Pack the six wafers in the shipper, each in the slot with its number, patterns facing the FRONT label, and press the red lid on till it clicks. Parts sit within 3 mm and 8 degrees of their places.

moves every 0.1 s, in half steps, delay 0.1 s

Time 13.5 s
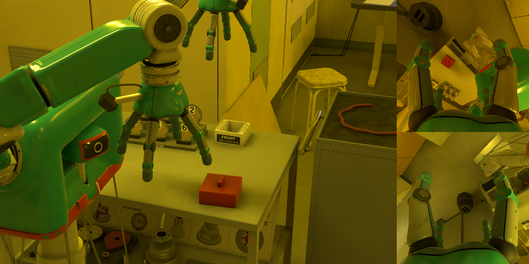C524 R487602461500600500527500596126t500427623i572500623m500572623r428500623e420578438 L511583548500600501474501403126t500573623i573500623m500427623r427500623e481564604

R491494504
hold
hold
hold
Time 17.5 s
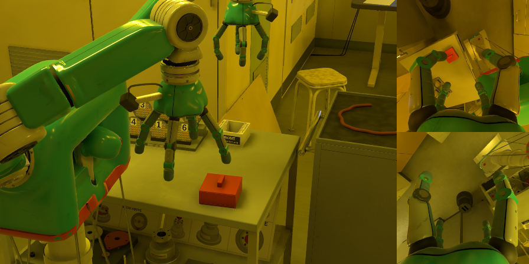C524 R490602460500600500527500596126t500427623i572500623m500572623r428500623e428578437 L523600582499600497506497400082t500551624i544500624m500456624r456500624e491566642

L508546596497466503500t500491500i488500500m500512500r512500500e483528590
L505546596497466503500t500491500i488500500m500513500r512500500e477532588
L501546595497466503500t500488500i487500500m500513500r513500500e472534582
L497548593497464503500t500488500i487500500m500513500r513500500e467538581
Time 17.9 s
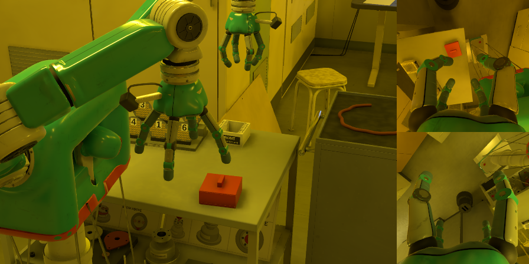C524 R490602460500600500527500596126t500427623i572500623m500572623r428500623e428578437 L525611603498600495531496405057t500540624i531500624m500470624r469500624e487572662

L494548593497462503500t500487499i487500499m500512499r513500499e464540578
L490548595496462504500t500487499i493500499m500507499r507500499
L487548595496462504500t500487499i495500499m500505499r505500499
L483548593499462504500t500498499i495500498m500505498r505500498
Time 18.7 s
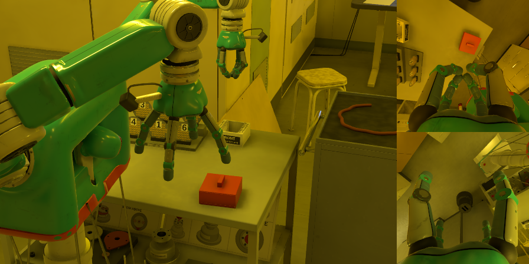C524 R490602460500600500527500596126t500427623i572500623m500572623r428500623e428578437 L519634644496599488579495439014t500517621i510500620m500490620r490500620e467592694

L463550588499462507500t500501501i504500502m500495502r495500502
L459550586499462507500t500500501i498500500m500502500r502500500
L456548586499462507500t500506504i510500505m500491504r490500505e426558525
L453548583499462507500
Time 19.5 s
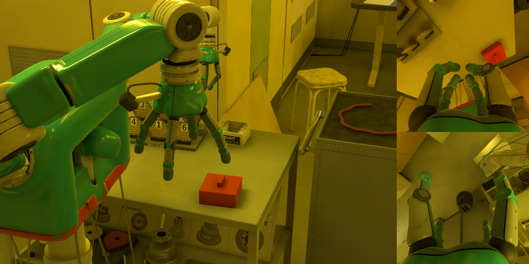C524 R490602460500600500527500596126t500427623i572500623m500572623r428500623e428578437 L500657682494598482600504492019t500516623i516500623m500484623r484500623e435615706

L439544575499468507500e431484487
L438544573499470507500e439480484
L435546571500470508500e448470482
L432544568500470508500e456456479
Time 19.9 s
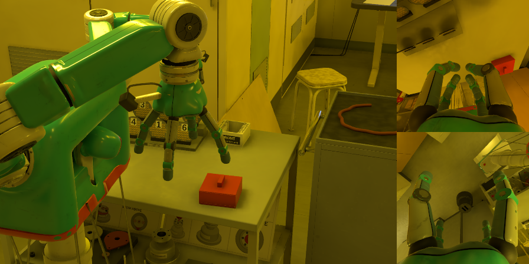C524 R489602460501600500527500596126t500427623i572500623m500572623r428500623e428578437 L487668698493598479598510516019t500516623i516500623m500484623r484500623e420612703

L431544566500472506500e468452479
L431544566500476506500e484452482
L433546561500478506500e500456486
L442546552500482506500e514462492
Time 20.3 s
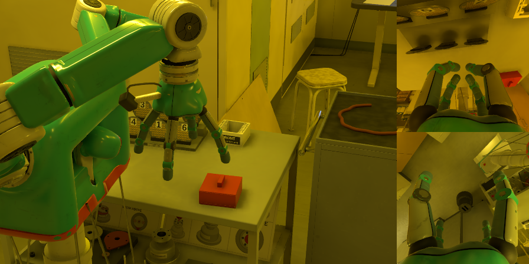C524 R489602460501600500527500596126t500427623i572500623m500572623r428500623e428578437 L471678713493597478592515536019t500516623i516500623m500484623r484500623e413602699

L460538534500488503500e520472497
L476528516499492501500e520482500
L489516506
hold
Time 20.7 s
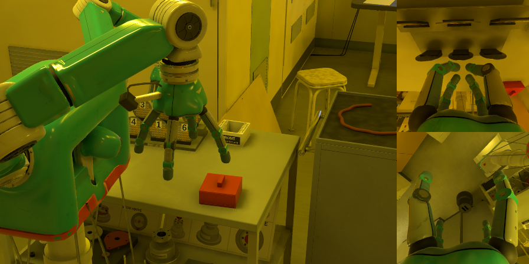C524 R490602460501600500527500596126t500427623i572500623m500572623r428500623e428578437 L464686720493597476588518544019t500516623i516500623m500484623r484500623e416596698

hold
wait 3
L500496500
hold
hold
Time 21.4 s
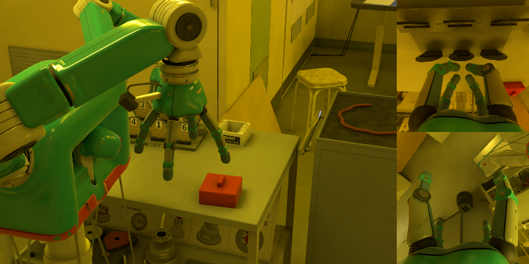C524 R490602460501600500527500596126t500427623i572500623m500572623r428500623e428578437 L464686720493597476588517544019t500516623i516500623m500484623r484500623e417596698

hold
L497504497
L496514496501500501500e511492500
L494528494501498501500e525488503
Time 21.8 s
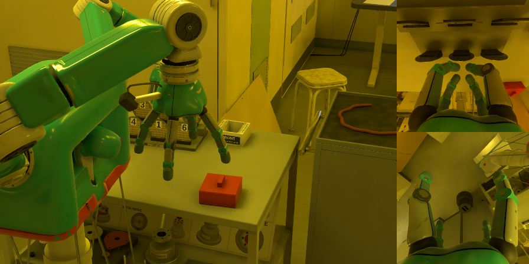C524 R489602460501600500527500596126t500427623i572500623m500572623r428500623e428578437 L463687719493597476588517544019t500516623i516500623m500484623r484500623e416596698

L493538490500498503500e533490504
L493542487500498503500e534494506
L493540487t500496500i496500500m500504500r504500500e535498507
L494530492t500495500m500505500e528500506
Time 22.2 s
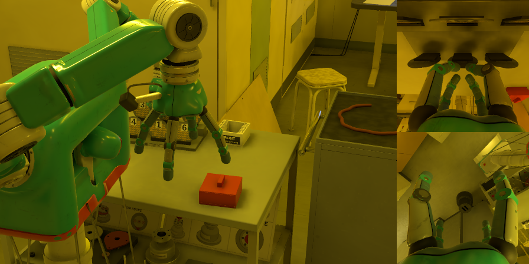C524 R490602460501600500527500596126t500427623i572500623m500572623r428500623e428578437 L462696717491597477587519545019t500516623i516500623m500484623r484500623e423594699

L496520496t500495500i495500500m500505500r505500500e518500504
Lt500495500i495500500m500506500r505500500e511500503
Lt500495500i495500500m500505500r505500500
L500498500t500495500i495500500m500506500r505500500
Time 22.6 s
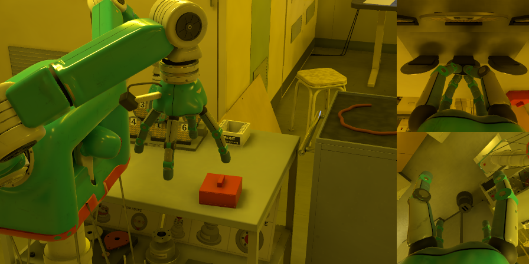C524 R490602460501600500527500596126t500427623i572500623m500572623r428500623e428578437 L461700716491597477587519545007t500510623i511500623m500490624r489500623e427594700

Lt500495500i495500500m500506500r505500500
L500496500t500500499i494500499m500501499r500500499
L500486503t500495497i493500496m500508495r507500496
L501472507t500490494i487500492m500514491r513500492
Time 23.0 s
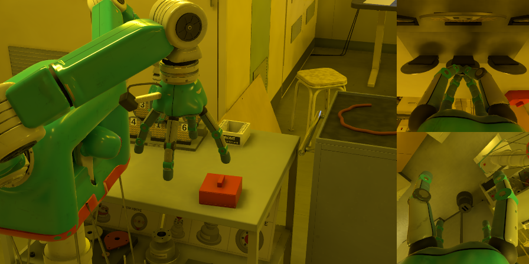C524 R490602460501600500527500596126t500427623i572500623m500572623r428500623e428578437 L461699716491597477587519545004t500508624i508500624m500491624r491500624e427594700

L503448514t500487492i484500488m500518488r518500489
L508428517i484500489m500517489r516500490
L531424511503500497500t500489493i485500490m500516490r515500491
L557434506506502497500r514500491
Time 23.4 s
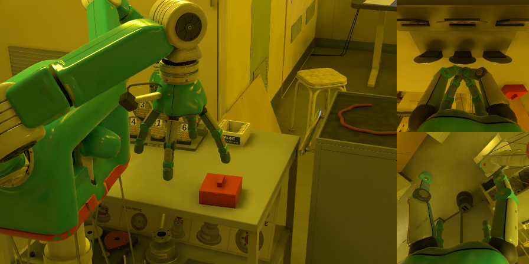C524 R489602460501600500527500596126t500427623i572500623m500572623r428500623e428578437 L464687719492597477587518545000t500505622i506500622m500494622r494500622e424590697

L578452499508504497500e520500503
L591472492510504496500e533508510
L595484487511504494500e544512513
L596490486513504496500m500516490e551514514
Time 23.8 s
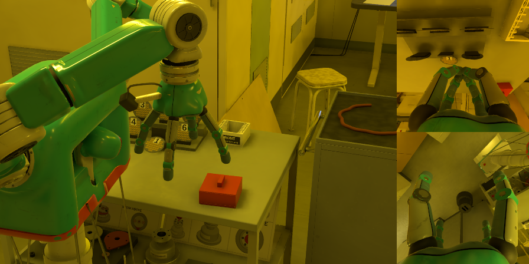C524 R490602460501600500527500596126t500427623i572500623m500572623r428500623e428578437 L481678718494599484589512544000t500506622i506500622m500494622r494500622e427589697

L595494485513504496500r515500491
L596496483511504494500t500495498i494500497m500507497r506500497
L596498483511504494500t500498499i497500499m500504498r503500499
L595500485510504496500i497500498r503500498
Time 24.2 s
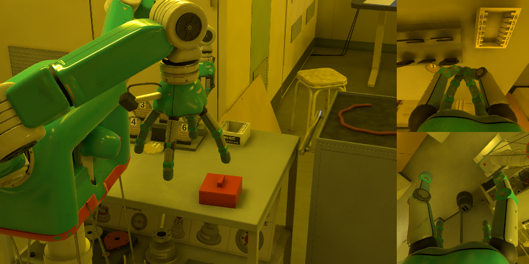C524 R490602460501600500527500596126t500427623i572500623m500572623r428500623e428578437 L503678715497600494591505542000t500507623i507500623m500493623r493500623e440593700

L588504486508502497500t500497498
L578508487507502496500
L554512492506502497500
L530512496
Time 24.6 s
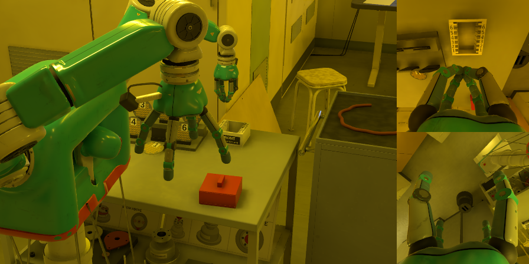C524 R490602460501600500527500596126t500427623i572500623m500572623r428500623e428578437 L522680712499600500592501540000t500507623i508500623m500493623r492500623e454600701

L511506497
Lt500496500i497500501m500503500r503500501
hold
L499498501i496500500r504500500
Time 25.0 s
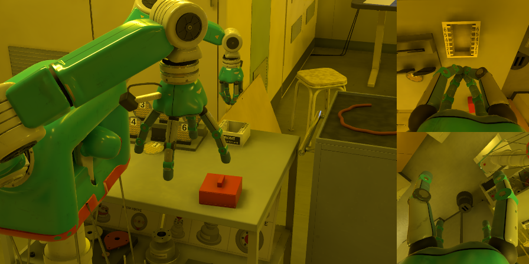C524 R490602460501600500527500596126t500427623i572500623m500572623r428500623e428578437 L524681711499600501592500540001t500507624i508500624m500492624r492500624e457602701

Lt500495498i494500497m500507497r506500497
L496498499t500495497i493500496m500508496r507500496
L484500496t500506499i504500499m500497499r496500499
L467504493t500526501i525500501m500475501r475500501
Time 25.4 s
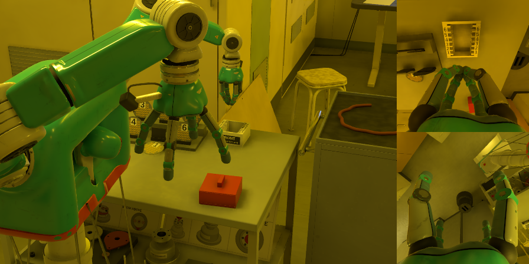C524 R490602460501600500527500596126t500427623i572500623m500572623r428500623e428578437 L524681711499600500592500540000t500507624i508500624m500493624r492500624e457602701

L446508489501502499500t500538499i533500500m500462499r467500500
L431510484503504497500t500530499i534500499m500467499r466500499
L422510481504504499500t500518498m500478498e442470496
L421510480504504501500
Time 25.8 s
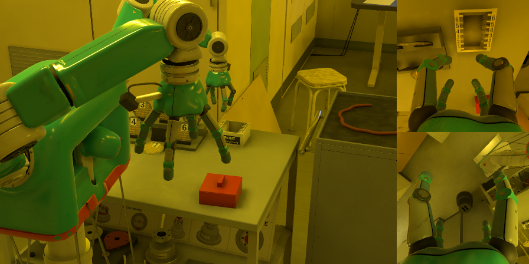C524 R490602460500600500527500596126t500427623i572500623m500572623r428500623e428578437 L511684709500600502592499538068t500542624i539500624m500461624r461500624e449597701

L422512481503504500500
L421514483504504499500
L422512481506506500500
L421512480506506500500
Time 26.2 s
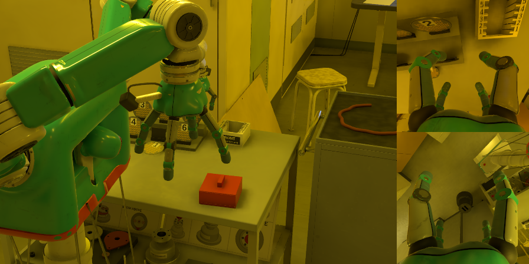C524 R490602460500600500527500596126t500427623i572500623m500572623r428500623e428578437 L494687705501600506594497535080t500546623i547500623m500454623r454500623e437590699

L422512481504506499500e455476480
L422514481506506500500e459478479
L424516483506506500500e468476479
L424520483506504500500e475478480
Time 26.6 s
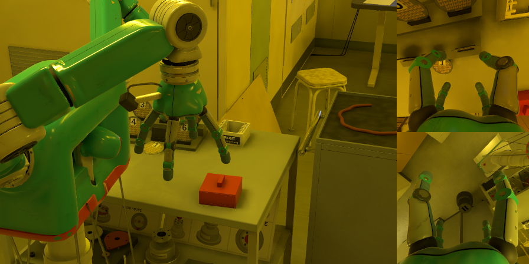C524 R490602460500600500527500596126t500427623i572500623m500572623r428500623e428578437 L477690701502599510595495530080t500547623i547500623m500454623r453500623e427584694

L425524484506504500500
L429532486504504499500
L436542490503504500500
L446550494503504500500
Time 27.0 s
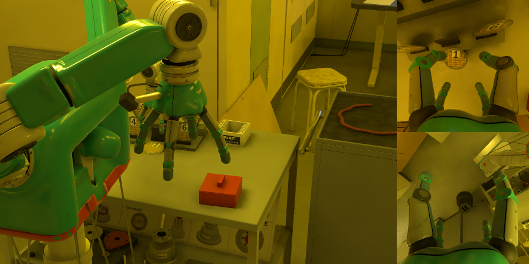C524 R489602460501600500527500596126t500427623i572500623m500572623r428500623e428578437 L461697698503599514596493527080t500547623i547500623m500454623r453500623e423580691

L469546497
L487534501e518524521
L496518504501502501500e521512513
L499504501e510504504
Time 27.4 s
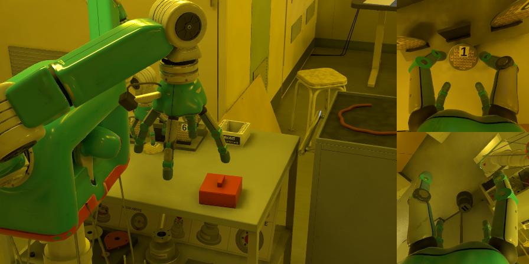C524 R489601460501600500527500596126t500427623i572500623m500572623r428500623e428578437 L455706697504599515597493525080t500547623i547500623m500454623r453500623e425586695

Le501500501
hold
hold
L500502500501496499500
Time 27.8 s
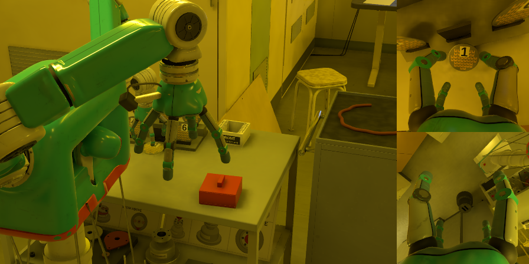C524 R489602460501600500527500596126t500427623i572500623m500572623r428500623e428578437 L455706697503599515597493525080t500547623i547500623m500454623r453500623e426586695

L501506501500492497500
L503510503500486497500
L501512504501480496500
L501512504501478493500e500516508
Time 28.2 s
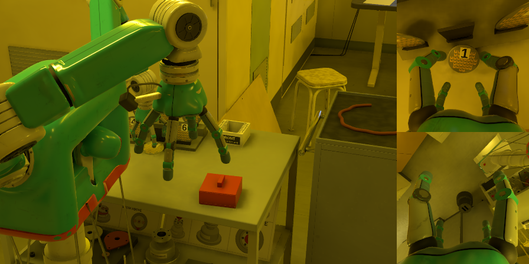C524 R490602460501600500527500596126t500427623i572500623m500572623r428500623e428578437 L455708698504599516594491532080t500547623i547500623m500454623r453500623e426588697

L501514504501478493500e510514510
L501520504501484496500
L503524506500490497500
L503522506
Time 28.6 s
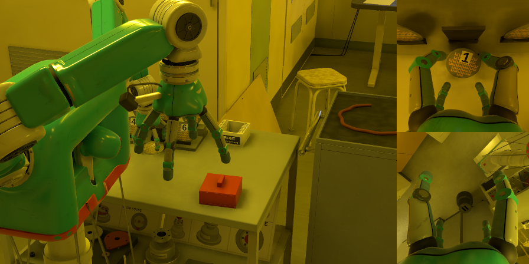C524 R490602460501600500527500596126t500427623i572500623m500572623r428500623e428578437 L455713699505598518588487545080t500547623i547500623m500454623r453500623e427592699

L501518504500498500500
L500514503
L500510503
L499506501
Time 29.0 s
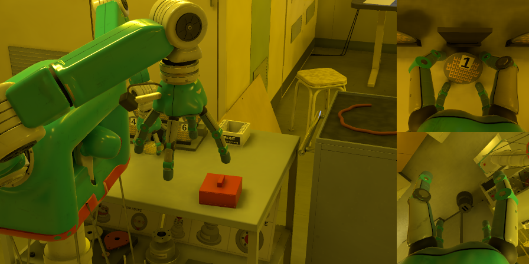C524 R490602460501600500527500596126t500427623i572500623m500572623r428500623e428578437 L456717700505598518588487546080t500547623i547500623m500454623r453500623e430596701

hold
Lt500495499i495500500m500505500r505500500
hold
Lt500495500
Lt500495500i495500500m500505500r505500500
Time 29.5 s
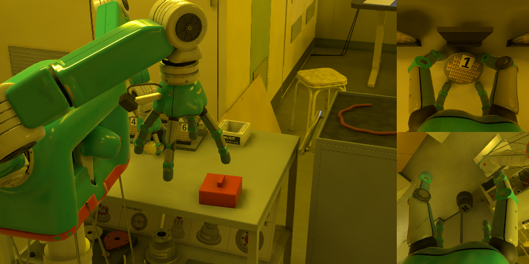C524 R490602460501600500527500596126t500427623i572500623m500572623r428500623e428578437 L456717700505598518588487546074t500543623i547500623m500456623r455500623e431596701

Lt500495500m500505500r505500500
Lt500495500i499500500r505500500
Lm500505500r505500500
Lt500495500
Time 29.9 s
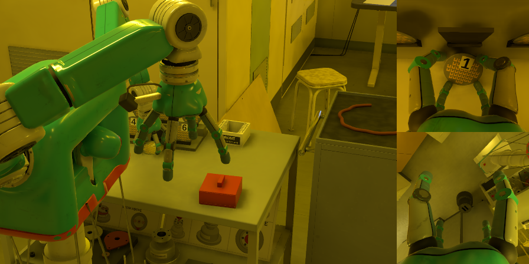C524 R489602460501600500527500596126t500427623i572500623m500572623r428500623e428578437 L456717700505598518588487546067t500540623i546500623m500460623r459500623e430596701

Lr505500500
Lt500495500m500504500
Lt500495500m500504501r505500501
Lt500499500m500504501r500500501
Lt500498499i496500500m500502500r503500499
Lt500495499i491500500m500507499r508500498
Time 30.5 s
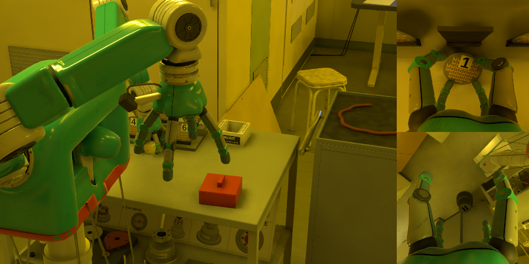C524 R489602460501600500527500596126t500427623i572500623m500572623r428500623e428578437 L456717699506598518587487547061t500537623i546500623m500463623r463500623e430596701

Lt500494499i490500500m500508499r509500498
hold
hold
L500502500
hold
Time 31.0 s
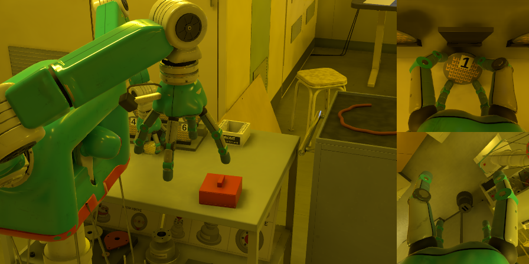C524 R489602460501600500527500596126t500427623i572500623m500572623r428500623e428578437 L456717700505598518588487547060t500536623i543500623m500463623r463500623e430596701

L500500500
hold
hold
L501498499
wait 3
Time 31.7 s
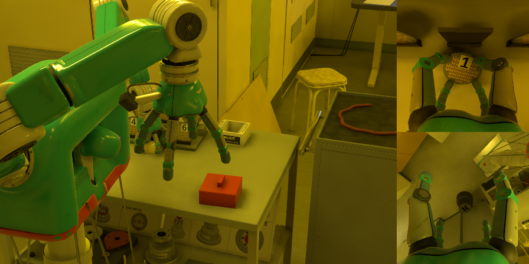C524 R490602460501600500527500596126t500427623i572500623m500572623r428500623e428578437 L456717700505598518588487546059t500535623i539500623m500463623r464500623e430596701

L500498500
L500496500
L499492499
L499490499
L499488499
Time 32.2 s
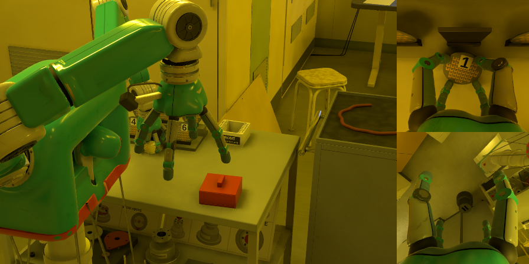C524 R490602460501600500527500596126t500427623i572500623m500572623r428500623e428578437 L456716699505598518588487547059t500535623i539500623m500463623r464500623e429595701

L499486499
L499484499
L499482499
L497482497
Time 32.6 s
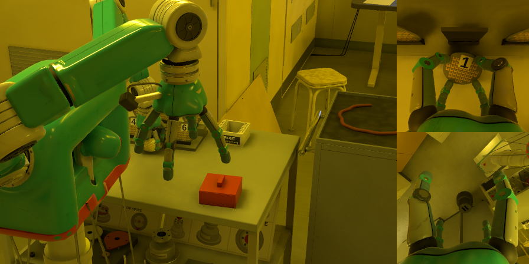C524 R490602460501600500527500596126t500427623i572500623m500572623r428500623e428578437 L456713699505598518588487546059t500535623i539500623m500463623r464500623e428593700

L497484497
L499490499
hold
hold
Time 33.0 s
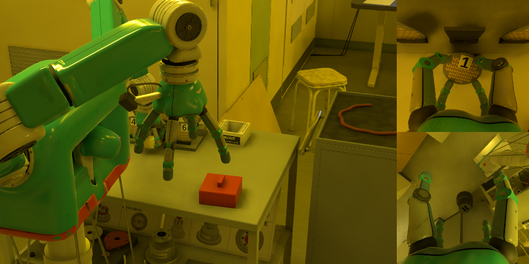C524 R490602460501600500527500596126t500427623i572500623m500572623r428500623e428578437 L455711698505598518588487547059t500535623i539500623m500463623r464500623e426591698

hold
L506496494
L517492486
L534490477
L547488473
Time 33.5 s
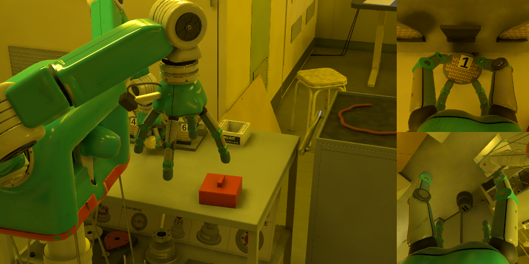C524 R489602460501600500527500596126t500427623i572500623m500572623r428500623e428578437 L457710697505598518588487546059t500535623i539500623m500463623r464500623e427591698

L559486475
L568484480
L571486489508500497500
L569488496517502494500
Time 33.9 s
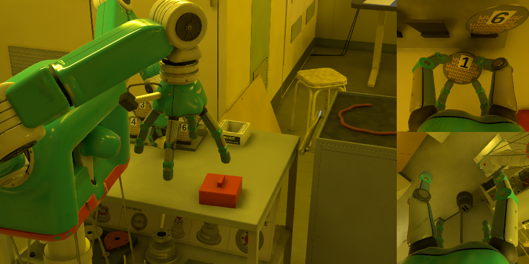C524 R490602460501600500527500596126t500427623i572500623m500572623r428500623e428578437 L470708692505598518587487547059t500535623i539500623m500463623r464500623e433593700

L565488500524502490500
L557490503531502489500
L549492502534502489500
L547492502534502489500
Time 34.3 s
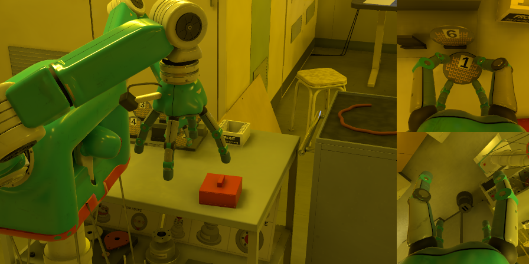C524 R490602460501600500527500596126t500427623i572500623m500572623r428500623e428578437 L484705692512593535587474542059t500535623i539500623m500463623r464500623e444599702

L547492502534502489500
L544492502534502489500
L541492502534500489500
L540494503534500489500
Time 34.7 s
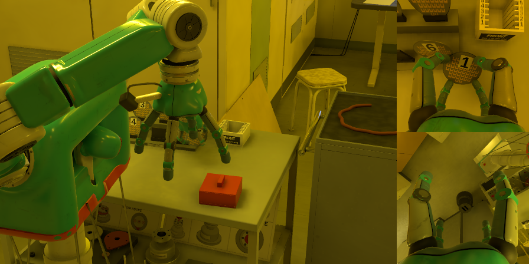C524 R490602460501600500527500596126t500427623i572500623m500572623r428500623e428578437 L495704692520580557585457531059t500535623i539500623m500463623r464500623e459606702

L542496503534502489500
L542496503534502489500
L541496504534502489500
L542496506535502490500
